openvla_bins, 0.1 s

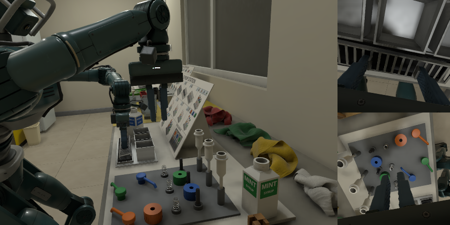R -23 6 518, 6 97 24, -98 10 -16, 14. L -175 113 905, 2 98 21, 17 21 -96, 81. Base. Camera 392, -5 -97 -26

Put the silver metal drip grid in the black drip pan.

128 128 128 128 128 128 32 128 129 129 127 127 134 170 128 128 128
